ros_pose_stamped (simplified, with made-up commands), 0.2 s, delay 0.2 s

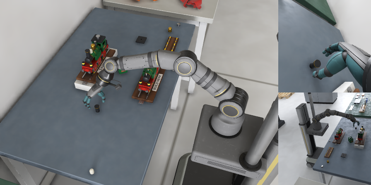R 653 103 58, 0 0 -100, 71 70 0, 61, tips 13 3 104, 20 76 105, 5 76 105. Base. Camera 183 844 1061, 22 -64 -74, -95 -32 -1
pose: {position: {x: 0.6530, y: 0.1028, z: 0.0583}, orientation: {x: -0.384, y: -0.923, z: 0.001, w: 0.001}}
gripper: {position: 0.0606}
thumb: {thumb_x: 0.0128, thumb_y: 0.0025, thumb_z: 0.1044}
index: {index_x: 0.0198, index_y: 0.0755, index_z: 0.1055}
middle: {middle_x: 0.0053, middle_y: 0.0760, middle_z: 0.1054}
base: {forward: 0.0000, left: 0.0000, turn_left: 0.000}

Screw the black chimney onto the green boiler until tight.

pose: {position: {x: 0.6527, y: 0.1024, z: 0.0558}, orientation: {x: -0.384, y: -0.923, z: 0.000, w: 0.000}}
gripper: {position: 0.0607}
thumb: {thumb_x: 0.0129, thumb_y: 0.0021, thumb_z: 0.1044}
index: {index_x: 0.0198, index_y: 0.0755, index_z: 0.1054}
middle: {middle_x: 0.0053, middle_y: 0.0762, middle_z: 0.1054}
base: {forward: 0.0000, left: 0.0001, turn_left: 0.000}
